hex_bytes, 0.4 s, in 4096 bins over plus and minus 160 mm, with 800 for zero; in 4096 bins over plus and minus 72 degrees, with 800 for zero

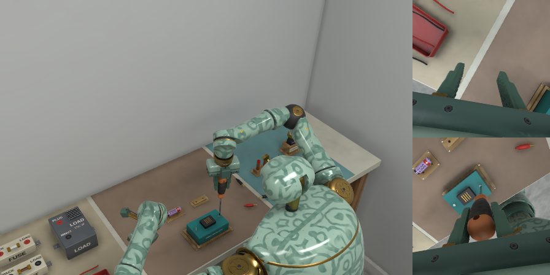R 84 1153 1201, 0 100 0, 97 0 23, 33. L -199 1238 996, -27 94 21, 60 0 80, 55. Base. Camera 1373, 1 61 79, 100 -2 0

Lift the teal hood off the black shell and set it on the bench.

7F27F08017FA804D83FFF8008008008008008007EF800800800
